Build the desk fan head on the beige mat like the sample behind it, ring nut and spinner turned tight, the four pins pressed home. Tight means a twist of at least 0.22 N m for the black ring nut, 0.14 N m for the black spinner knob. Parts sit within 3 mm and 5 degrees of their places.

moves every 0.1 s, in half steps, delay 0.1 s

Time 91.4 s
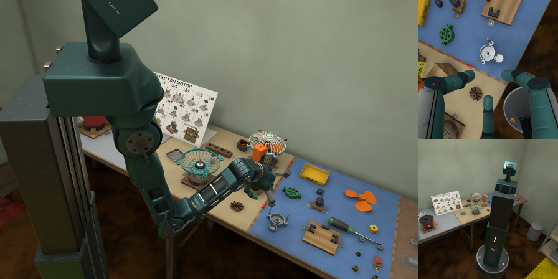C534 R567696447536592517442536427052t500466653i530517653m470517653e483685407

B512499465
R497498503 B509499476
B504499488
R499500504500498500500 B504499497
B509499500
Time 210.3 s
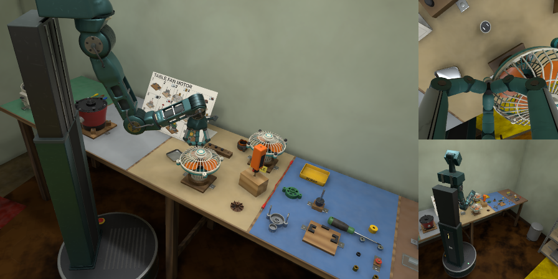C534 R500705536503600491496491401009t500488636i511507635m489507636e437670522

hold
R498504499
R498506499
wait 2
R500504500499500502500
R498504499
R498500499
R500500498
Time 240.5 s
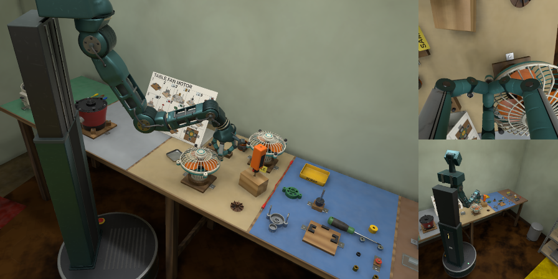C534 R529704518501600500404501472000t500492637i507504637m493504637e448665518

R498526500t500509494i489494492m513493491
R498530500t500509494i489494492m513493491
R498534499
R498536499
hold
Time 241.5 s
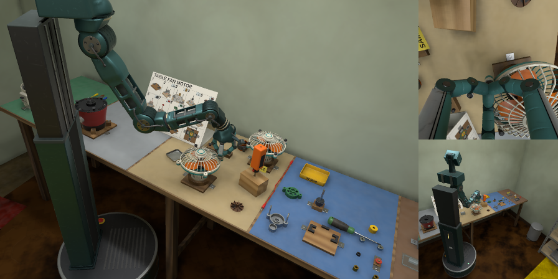C534 R529705519500600500404500472000t500493636i507504635m494504636e448665518

R508450515500490490500i511506502m488507501
R514470532500478482500t500492501
R518494543499472478500
R523506548498470476500
R522514548499470478500
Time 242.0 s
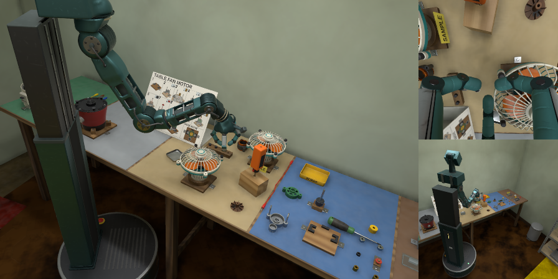C534 R532697525513599500410512458025t500479637i518510637m482511636e448665519

R518514551497470478500
R512518553497470478500
R509520555497468480500
R507522558496466484500
R504524561495464487500
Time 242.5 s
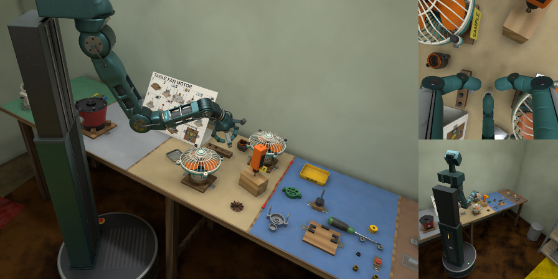C534 R537701539531595504429526434026t500478637i518510637m481511637e443667522

R500528562494464491500
R494530563493464496500
R491530560492464502500
R486530557491464506500
R484532553490466511500
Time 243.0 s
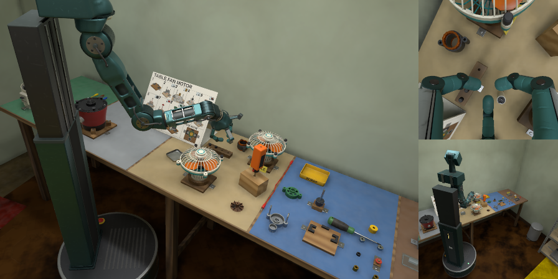C534 R536709555533594508455523414026t500478637i518510637m481511637e443667526

R481534552491468512500
R478536546490468517500
R477536540490468519500
R480536536489470521500
R481538531489474521500
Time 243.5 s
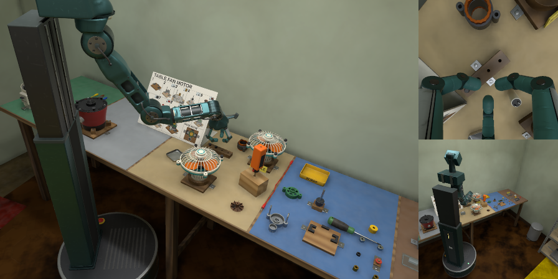C534 R530718567517598506481510402026t500478637i518510637m481511637e451663531

R485536522490478519500
R487534515493482516500
R492528510495486514500
R497520505496492511500
R500510500
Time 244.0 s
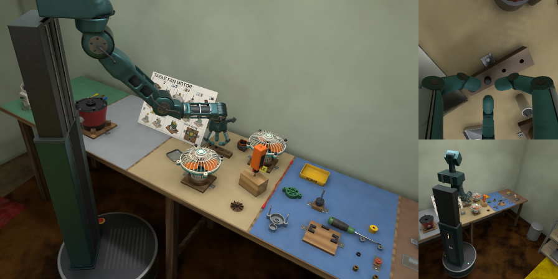C534 R526727572502600500497500400026t500478637i518510637m481511637e462654536

R500504498500498502500
hold
R500498500
hold
hold
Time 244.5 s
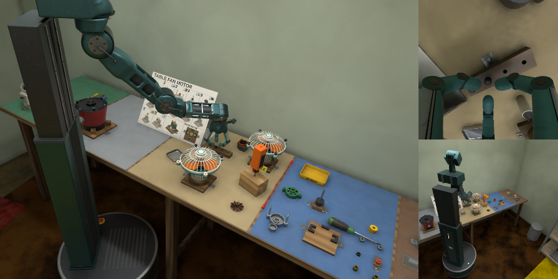C534 R526728572500600500498500400026t500478637i518510637m481511637e465652537

R500508500
R500516500
R500522500
R498522500t500504500i497498500m502499500
R498518500t500506500i495497500m504497500
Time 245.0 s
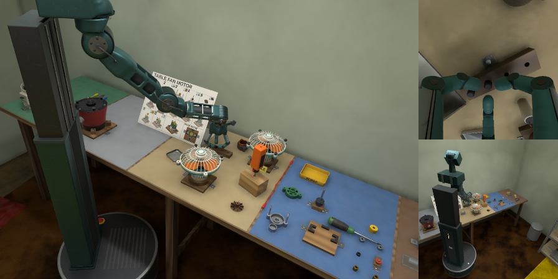C534 R526731572500600500498500400026t500479637i518510637m481511637e466651537

R500512500
R500506500t500504500i495497500m504497500
Rt500504500i495497500m504497500
Rt500504500i495497500m504497500
Rt500499500i500500499m505497500
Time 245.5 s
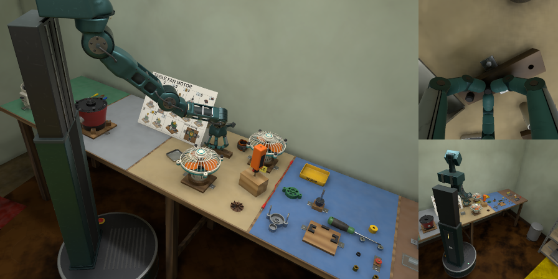C534 R526733572500600500498500400011t500486637i511507637m487507637e467649538

Rt500501498i497498497m503499498
Rt500505496i493496494m506497495
R500500500t500506496i491495494m506496494
R500486500
R500470500500500498500
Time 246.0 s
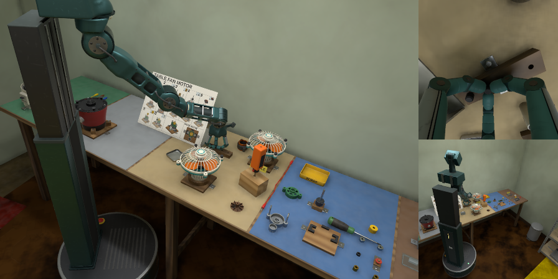C534 R526733572500600500498500400009t500487636i511506636m489506636e467649538

R498454500503500493500
R495446497505500486500
R491438490509502477500t500505497
R485432481512504471500t500506496i491494493m508495494
R476428469515504468500t500507495i490493492m509495493
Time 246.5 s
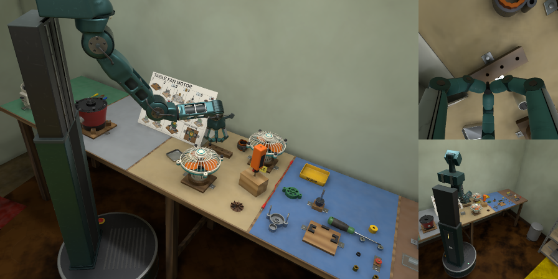C534 R525720571512599505498505400009t500487636i510506636m489506636e456659534

R467426456515506466500i490493492
R458430442510510471500t500507496i490493492
R451434431508512480500i490493492
R447442424504514491500
R446452418500516500500
